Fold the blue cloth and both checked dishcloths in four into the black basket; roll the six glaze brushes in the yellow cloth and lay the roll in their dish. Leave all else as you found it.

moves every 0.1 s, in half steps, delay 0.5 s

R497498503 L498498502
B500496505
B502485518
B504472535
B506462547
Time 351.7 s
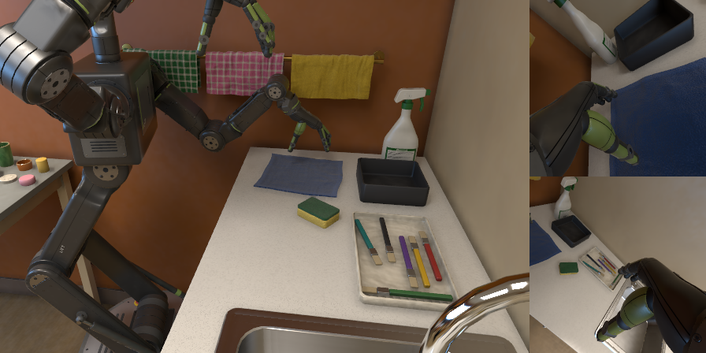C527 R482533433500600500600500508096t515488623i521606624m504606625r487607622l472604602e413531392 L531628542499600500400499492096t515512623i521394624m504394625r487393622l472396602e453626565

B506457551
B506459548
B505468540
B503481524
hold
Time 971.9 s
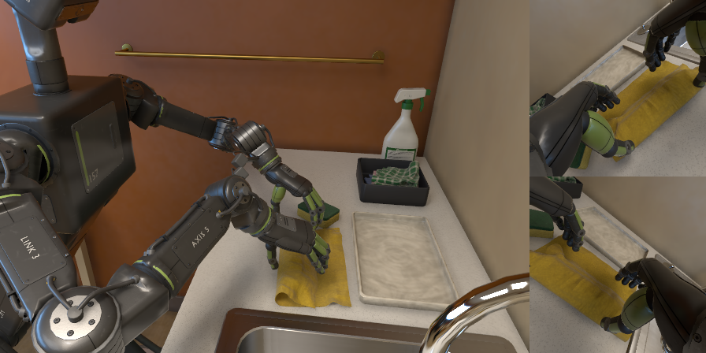C527 R513630407511598515599488508069t515504624i521589625m504589625r487589621l473590609e443596331 L514631440507598483406512533069t515495624i521411625m504411625r487410621l473408608e466611527

R496508502500500504500 L496510502
R498508502500500502500 L498508500
R498510500500500502500 L498508500
R498510500 L498508500502500502500
R498510500t500504500i500499500r500498500l500499500 L498510500t500498500i500502500m500502500r500503500l500503501
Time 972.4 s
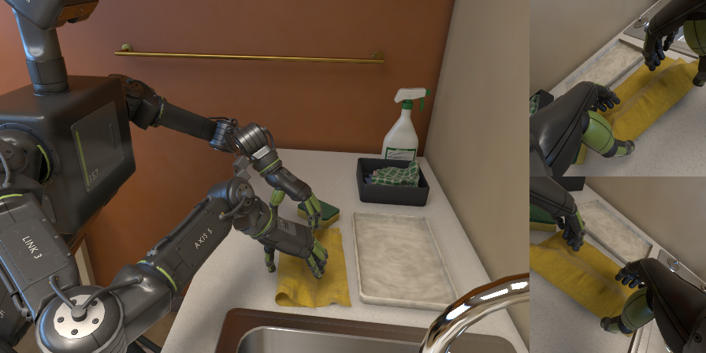C527 R511633407506599515599493508069t515504624i521589625m504589625r487589621l473590609e444597332 L513634440501599485406507533069t515495624i521411625m504411625r487410621l473408608e466611526

R498508500500500502500t500509500i500496500m500498500 L498510500
R498508502t500503500i500499500m500499500 L498510500i500502500m500502500r500502500
R498508502t500499500i500499500m500498500l499504499 L498508500e500498502
R498510502l499504499 L498508500
R498510500 L498508502
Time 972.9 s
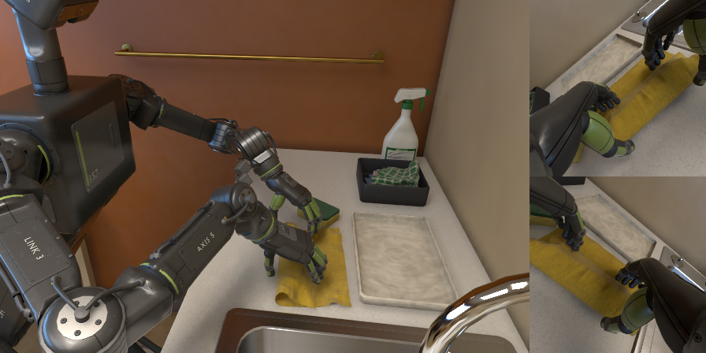C527 R511636407503599514600495508069t515504624i521589625m504589625r487589621l473590609e444598333 L512637440499599486406504533069t515495624i521411625m504411625r487410621l473408608e466612526

R498510500 L498510502
R498508500 L498510500
Rl500499500 L496508500500500502500
R498498500 L498498500500500500500
Lm500501500
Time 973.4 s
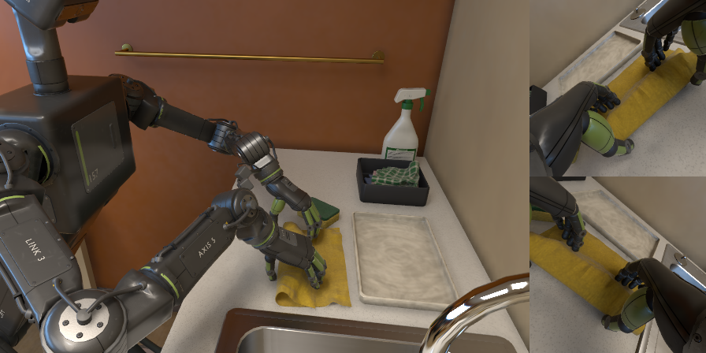C527 R511639407502599514600496508064t515508624i521587625m504587625r487588621l473590609e444599333 L513640440499599486406504534065t515493624i521413625m504413625r487413621l473411609e465612526

Li500502500
L496498500500500502500
hold
hold
hold
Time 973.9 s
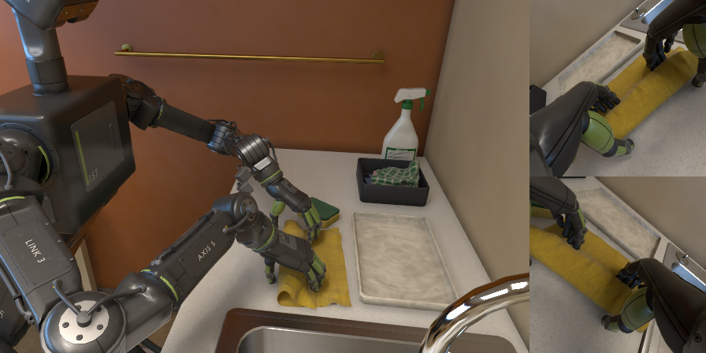C527 R511641407502599514600496508064t515507624i521587625m504587625r487588621l473589609e443600333 L513641440500599485406505533066t515493624i521412625m504413625r487413621l473411609e465613526

Li500501501
Rt500502500i500499500m500499500r500499500l500499500 Lt500498501i500503501m500501500r500501500
Rt500504500i500498500r500494500l500495500 Lt500495500i500503500r500507500l500506500
Rt500509500i500496500m500498500r500494500l500495500 Lt500491500i500505500m500502500
Rt500503500i500498500m500499500r500495500l500496500 L496500502t500498500i500499500m500501500r500504500
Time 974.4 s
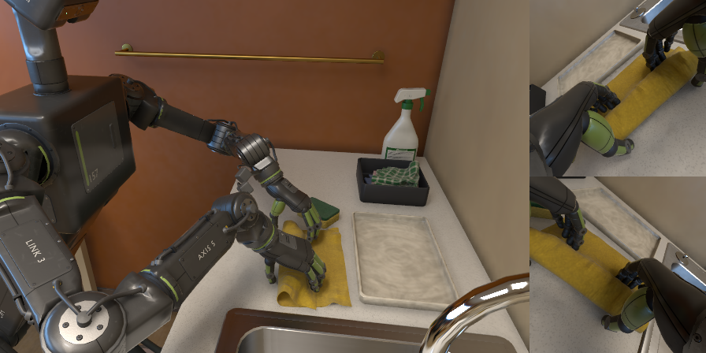C527 R511641407502599514600496508064t515507624i521587625m504587625r487588621l472589609e443600333 L513641440499599485406504533065t515493624i521414625m504414625r487413621l473411609e465613526

Ri500499500m500499500r500499500l500501500 Lt500499500i500501500m500501500r500499500l500498500
Rt500501500i500498500m500499500r500497500l500498500 Lt500499500r500502500l500502500
Rt500507500i500496500m500498500 Lt500493500i500504500m500502500r500502500
Rt500509500i500495500m500497500l500497500 Lt500491500i500505500m500502500
Rt500508500i500495500m500497500r500498500l500498500 Lt500498500i500501500m500501500r500502500
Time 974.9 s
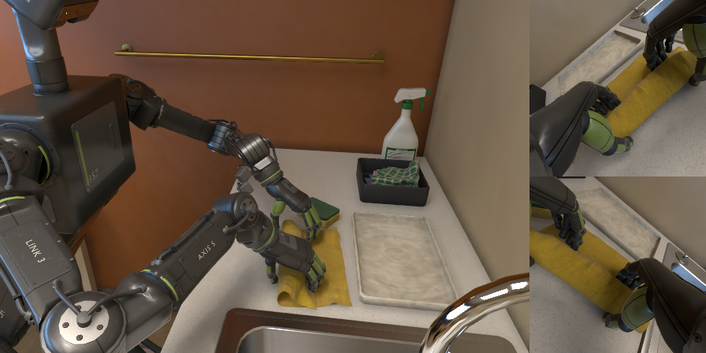C527 R511641407502599514600496508056t515513624i521584625m504586625r488582621l472584609e443600333 L513641440499599485406504533057t515488624i521416626m504415625r487419621l473417609e465613526

Rm500496500r500497500l500496500 Lt500495499i500504499m500503499r500503500l499502500
Rt500502500i500497500r500496500l500496500 Lm500503500r500503500l499503500
Rt500500499 Lt500493499i500505500m500503500l500502500
Rt500497500i500499500m500499500r500501500l500501500 Lt500493499i500505500m500503500r500502500l500502500
Rt500495500i500501500m500499500r500503500l500504500 L498500500t500495500r500502500
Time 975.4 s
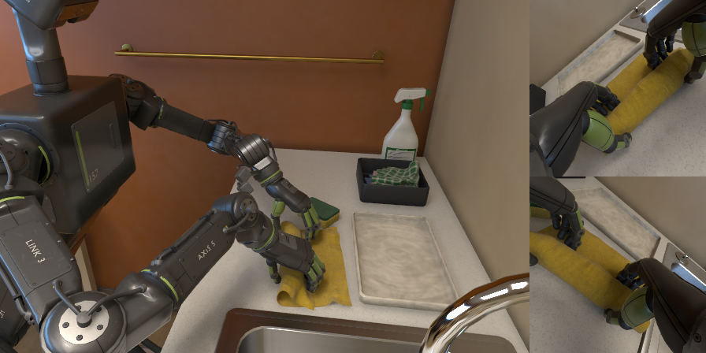C527 R511641407502599514600496508047t515519624i521580625m504583625r488579621l472581609e443600333 L512641440499599485406504533050t515482625i521418626m504417625r487421621l473419609e465613526

Rt500498500i500498500m500499500r500501500l500501500 Lt500497500i500504500
Rt500503500r500496500l500496500 L498502500t501494499i500505500m500502500r500502500l500501500
Rt500509499i500496499m500498499 Ll500502500
Rt500510499i500495499 L498504500502500502500
Rm500498500 Lt500492499i500505500m500502500
